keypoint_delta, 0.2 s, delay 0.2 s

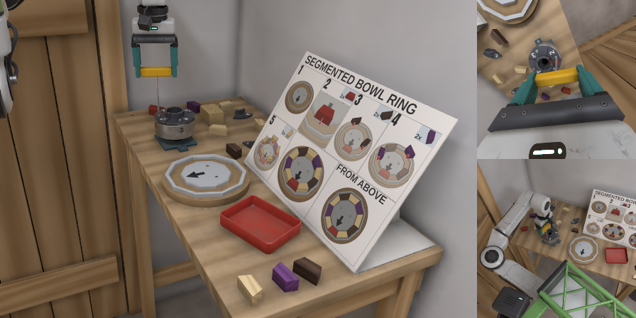R -186 332 1038, 0 100 0, -99 0 -15, 75. Base. Camera 527, 2 48 88, 100 -4 0

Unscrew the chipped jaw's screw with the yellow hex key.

R502500501468501428530500571
